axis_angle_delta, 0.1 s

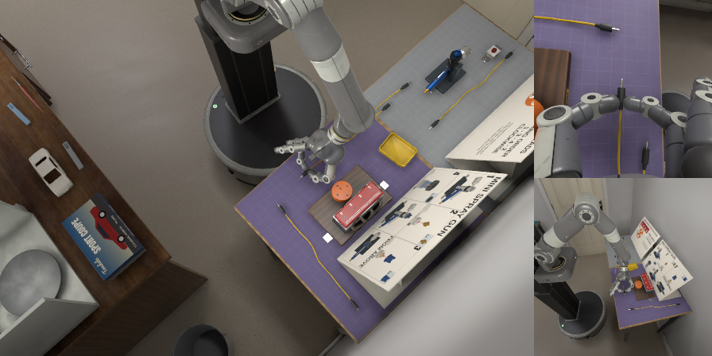R 522 -120 37, -4 -57 -82, -99 -10 12, 4, tips 0 -17 158, 30 107 171, 0 10 161, -30 107 171. Base. Camera 903 -377 1388, -30 10 -95, 56 82 -9

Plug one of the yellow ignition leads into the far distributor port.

position: -0.6 -1.8 1.0; rotation: 0.50 -0.49 -0.71 0.7; gripper: 0.0; thumb: 0.0 0.8 -0.5; index: 0.0 0.0 -0.1; middle: 0.0 -1.3 -0.8; ring: 0.0 0.0 -0.1
